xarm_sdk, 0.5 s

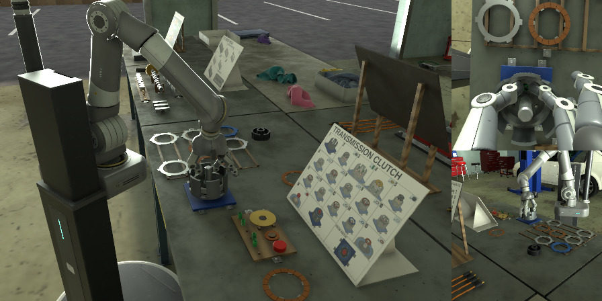R 251 -289 933, 19 29 -94, 83 -56 0, 7, tips 0 -18 175, 30 95 176, 0 13 178, -30 98 175. Base. Camera -612 -1086 1601, 69 57 -45, 64 -77 0
arm.set_servo_cartesian([250.7, -289.0, 933.2, -179.7, -20.2, 55.8])
arm.set_gripper_position(41)
arm.move_thumb(0.0, -17.7, 175.3)
arm.move_index(30.3, 95.1, 176.1)
arm.move_middle(0.0, 13.0, 177.7)
arm.move_ring(-30.3, 98.4, 175.1)
base.move(0.0, 0.0, 0.0)

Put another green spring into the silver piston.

arm.set_servo_cartesian([251.0, -289.8, 931.3, -179.9, -20.0, 56.3])
arm.set_gripper_position(0)
arm.move_thumb(0.0, -10.6, 172.6)
arm.move_index(30.3, 94.9, 176.2)
arm.move_middle(0.0, 2.2, 173.1)
arm.move_ring(-30.3, 98.1, 175.3)
base.move(0.2, 0.0, 0.0)
